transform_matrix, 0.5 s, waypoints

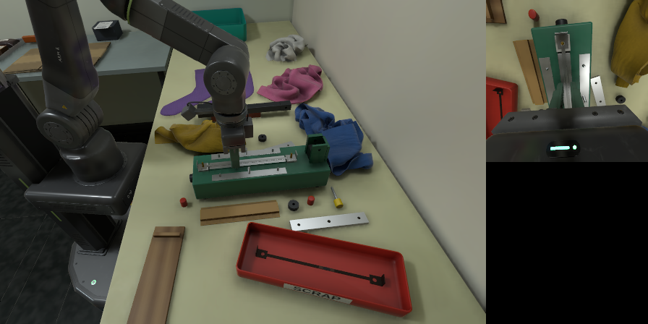R 515 -82 85, 0 0 -100, -20 98 0, 13. Base. Camera 597 -527 529, -10 70 -71, 99 10 -4
matrix: -0.980 -0.201 0.001 0.515 -0.201 0.980 0.003 -0.082 -0.002 0.003 -1.000 0.085; gripper: 0.013
base: 0.000 0.000 0.000

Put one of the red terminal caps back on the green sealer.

matrix: -0.980 -0.201 0.002 0.513 -0.201 0.980 0.003 -0.083 -0.003 0.002 -1.000 0.102; gripper: 0.028
